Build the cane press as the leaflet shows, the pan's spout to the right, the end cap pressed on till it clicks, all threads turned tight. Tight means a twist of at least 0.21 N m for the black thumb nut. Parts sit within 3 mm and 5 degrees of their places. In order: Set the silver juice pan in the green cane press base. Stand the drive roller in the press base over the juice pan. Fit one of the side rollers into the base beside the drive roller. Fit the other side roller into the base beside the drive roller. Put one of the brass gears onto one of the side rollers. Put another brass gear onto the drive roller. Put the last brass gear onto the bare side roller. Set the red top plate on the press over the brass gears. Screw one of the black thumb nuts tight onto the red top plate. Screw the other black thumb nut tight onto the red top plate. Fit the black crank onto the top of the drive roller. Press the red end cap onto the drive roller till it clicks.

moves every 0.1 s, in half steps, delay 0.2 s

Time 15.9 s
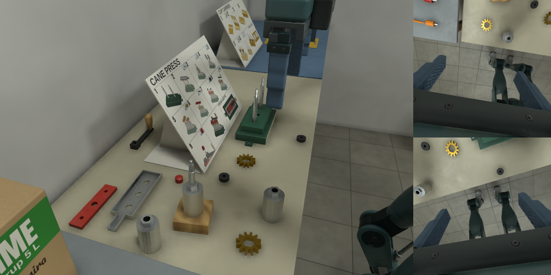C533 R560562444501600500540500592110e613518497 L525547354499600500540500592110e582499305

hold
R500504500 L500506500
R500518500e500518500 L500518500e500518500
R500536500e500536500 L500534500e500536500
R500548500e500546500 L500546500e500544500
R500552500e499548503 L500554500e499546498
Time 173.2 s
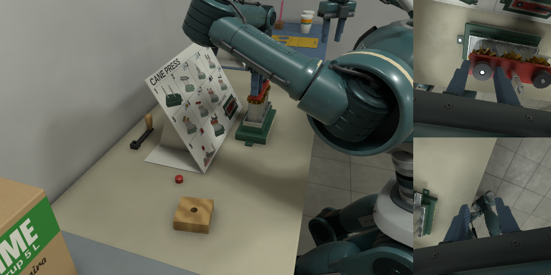C533 R605583526500600500597500525041e675555519 L535603473500600500508500600039e500533408

hold
hold
L500500500500526500500
L500500500500572500500e496510501
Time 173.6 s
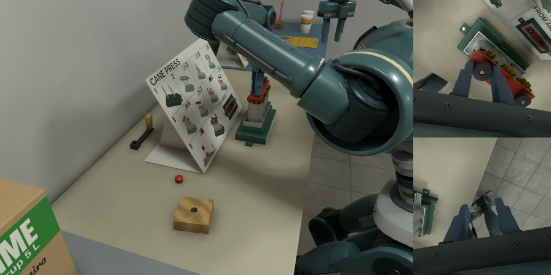C533 R605583526500600500597500525041e675555519 L535603473500600500487500599028e500532408

L500500500500606500500
L500500500500616500500
L500500500499616498500e490522502
L500500500499618498500
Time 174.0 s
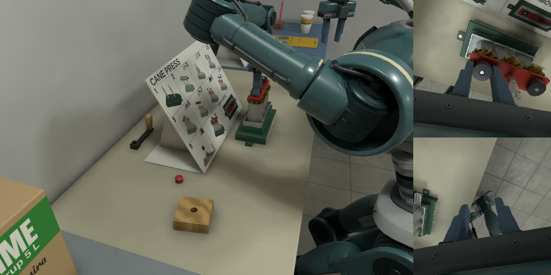C533 R605583526500600500597500525041e675555519 L535604473500600500542500591028e499536408

L500500500499618498500
L500500500499616498500e494518500
L500498500499616498500
L500498500501618497500
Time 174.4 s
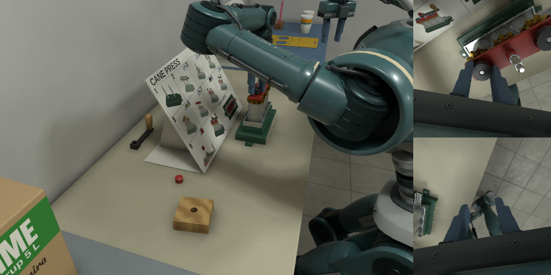C533 R605583526500600500597500525041e675555519 L535604473500600500597500526028e497541408

L500498500501618497500e493518498
L500498500499618498500
L500498500499616498500e496514500
L500498500499616498500
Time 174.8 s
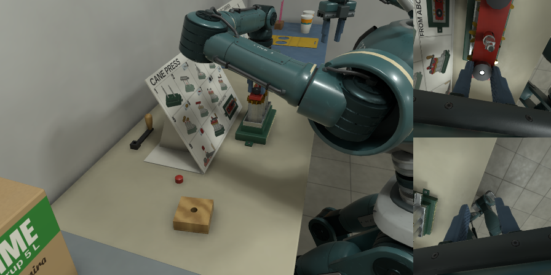C533 R605583526500600500597500525041e675555519 L535604473500600500582500443028e496545408

L500498500499618498500e496514500
L500498500499618498500
L500498500499618498500e498510501
L500498500499618498500
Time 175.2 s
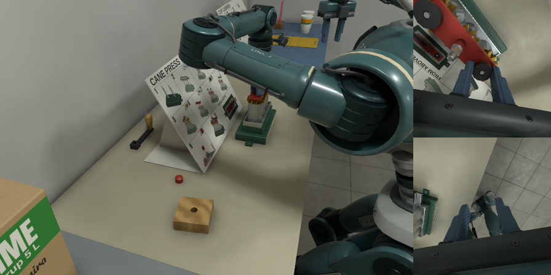C533 R605583526500600500597500525041e675555519 L535604473500600500498500400028e495548409

L500498500500616500500
L500498500500616500500e498510501
L500498500500618500500
L500498500499618498500
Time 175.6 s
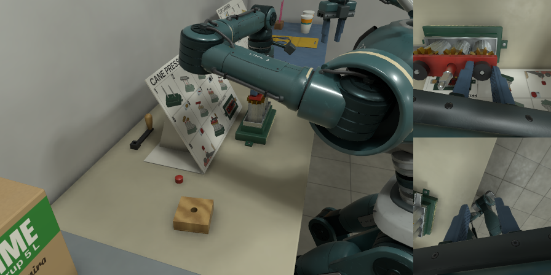C533 R605583526500600500597500525041e675555519 L535604472500600500422500437028e495551409

L500498500499618498500e501508504
L500498500499618498500
L500498500500592500500
L500498500500544500500
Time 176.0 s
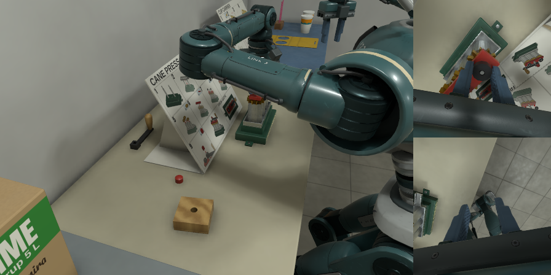C533 R605583526500600500597500525041e675555519 L535604472500600500402500519028e495553409

hold
hold
L500498500499500498511
hold
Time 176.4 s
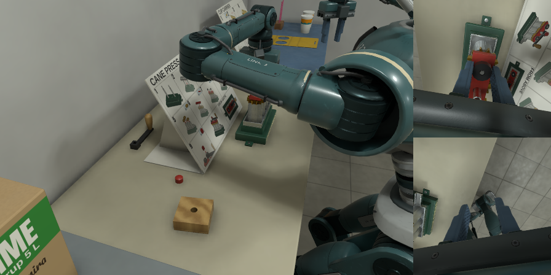C533 R605583526500600500597500525041e675555519 L535604472499600500408500538028e494554409

L500500500500500500500
hold
L500500500500492500500
L500500500500452500500e499492496
